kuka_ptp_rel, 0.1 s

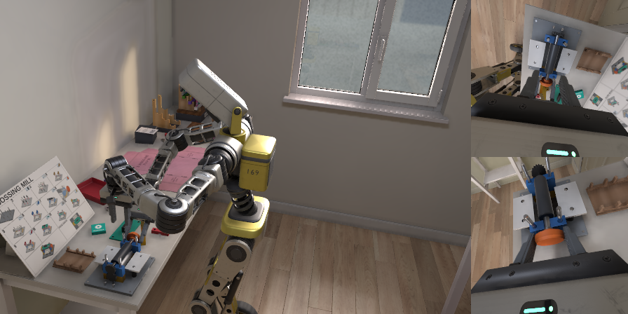R joints 73 -8 -108 79 74 -23 3, 339 264 77, -1 75 -66, 100 0 -1, 53. L joints 76 87 -67 122 95 -97 -55, 329 367 230, 0 -1 -100, 100 0 0, 40. Torso joints 445. Base. Camera -282 1430 1072, 19 -88 -44, -97 -24 6

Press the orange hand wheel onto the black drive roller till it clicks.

R: GRIP(41.7)
